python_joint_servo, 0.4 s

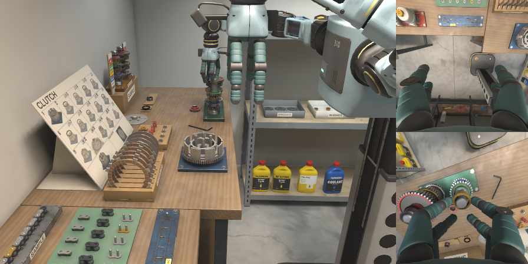R joints 85 77 -83 96 89 -93 -53, 459 -423 167, 0 0 -100, 31 95 0, 29, tips 19 -23 131, 19 23 131, -19 17 130, -19 -17 130. L joints 144 69 -114 96 -68 115 -62, 404 379 387, 0 0 -100, 0 -100 0, 112, tips 19 66 131, 19 -66 131, -19 -66 131, -19 66 131. Torso joints 768. Base. Camera 464 958 561, 3 -91 -42, -100 -3 0
right.servo_j([1.492, 1.337, -1.443, 1.673, 1.561, -1.622, -0.924])
right.gripper.move(0.029)
right.move_thumb(0.019, -0.023, 0.131)
right.move_index(0.019, 0.023, 0.131)
right.move_middle(-0.019, 0.017, 0.130)
right.move_ring(-0.019, -0.017, 0.130)
left.servo_j([2.522, 1.207, -1.987, 1.680, -1.189, 2.012, -1.082])
left.gripper.move(0.112)
left.move_thumb(0.019, 0.066, 0.131)
left.move_index(0.019, -0.066, 0.131)
left.move_middle(-0.019, -0.066, 0.131)
left.move_ring(-0.019, 0.066, 0.131)
torso.move(0.768)
base.move(0.000, 0.000, 0.000)

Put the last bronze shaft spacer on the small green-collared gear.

right.servo_j([1.489, 1.342, -1.443, 1.675, 1.561, -1.619, -0.927])
right.gripper.move(0.014)
right.move_thumb(0.019, -0.019, 0.131)
right.move_index(0.017, 0.016, 0.130)
right.move_middle(-0.019, 0.016, 0.129)
right.move_ring(-0.019, -0.016, 0.129)
